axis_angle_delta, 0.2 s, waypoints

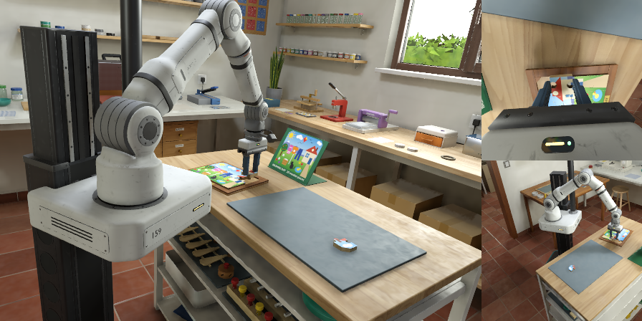R 95 567 60, 0 -1 -100, -26 -97 1, 43. Base. Camera 617 -569 507, -42 85 -31, 88 47 8

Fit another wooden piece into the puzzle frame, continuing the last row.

position: -1.4 0.4 -1.2; rotation: 0.13 0.27 -0.96 2.0; gripper: 3.3
base: 0.0 0.0 0.0
